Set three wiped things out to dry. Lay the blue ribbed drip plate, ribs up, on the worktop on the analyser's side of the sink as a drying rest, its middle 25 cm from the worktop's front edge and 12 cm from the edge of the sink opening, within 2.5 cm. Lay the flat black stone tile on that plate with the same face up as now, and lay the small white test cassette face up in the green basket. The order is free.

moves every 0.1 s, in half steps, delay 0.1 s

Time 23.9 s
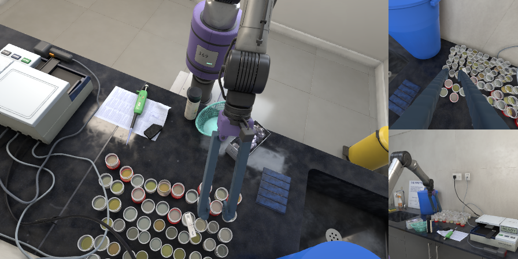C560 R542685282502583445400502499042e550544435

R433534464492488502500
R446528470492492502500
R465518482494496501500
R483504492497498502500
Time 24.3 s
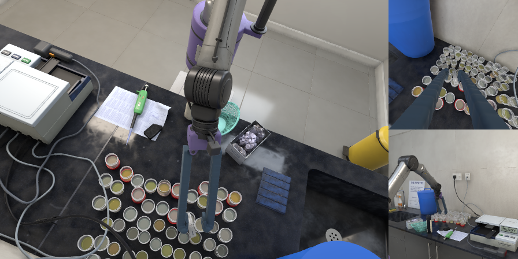C560 R530691276505581442400501492042e543550430

hold
hold
hold
hold
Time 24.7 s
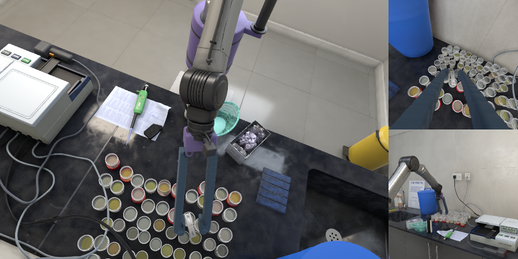C560 R529692275505581441400500491042e541551429

hold
R501498502
R503504501
R503508501
R501506502
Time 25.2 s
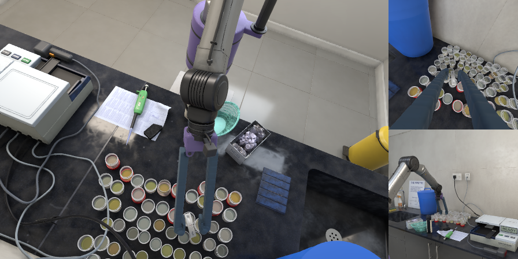C560 R529693275505581442400500491042e542552428

R499504503
R501506502
R500508500
R501508502
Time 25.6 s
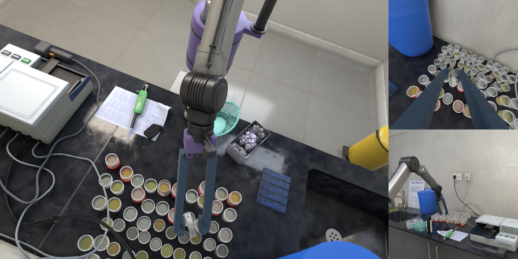C560 R529695275505581441400500492042e542552427

R501496502
hold
R501496502
hold
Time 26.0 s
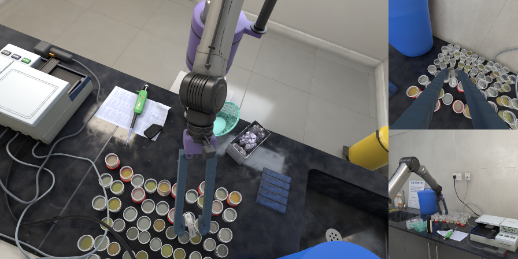C560 R529695275505581441400500491042e541552427

hold
hold
R505496504
R509496504500500500474
